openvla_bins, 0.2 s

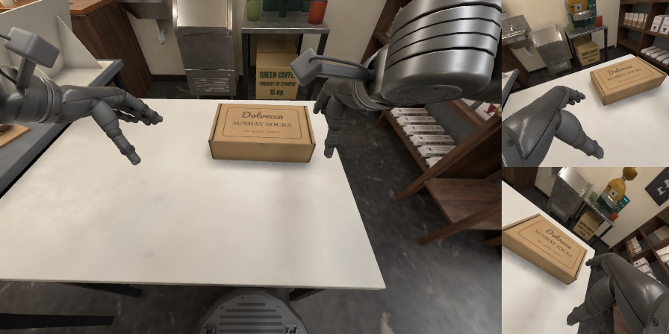R 147 -78 383, 0 55 83, 5 -83 55, 96, tips 15 -12 123, 21 106 124, 4 106 125, -13 107 121, -27 103 103. L -209 -62 381, 42 57 70, -2 78 -62, 96, tips 15 12 123, 21 -105 125, 4 -106 125, -12 -107 122, -27 -102 104. Base. Head 0 43. Camera 423, 0 -62 -78

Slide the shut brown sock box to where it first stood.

done
